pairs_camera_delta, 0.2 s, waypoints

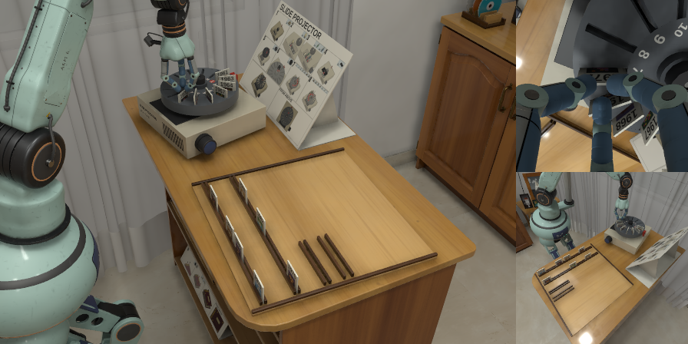R -205 -235 1526, 5 80 60, 84 -36 41, 12, tips 0 -14 146, 12 6 146, -13 7 147. Base. Camera 918, 0 -79 -61

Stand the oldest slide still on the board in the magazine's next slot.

position x=+40 y=+66 z=-101 rotation rx=-0.6 ry=-11.6 rz=-7.8 grip=+4 thumb thumb_x=+0 thumb_y=-2 thumb_z=+0 index index_x=+2 index_y=+1 index_z=+0 middle middle_x=-1 middle_y=+0 middle_z=+0 | base forward=-1 left=+0 turn_left=+0.0
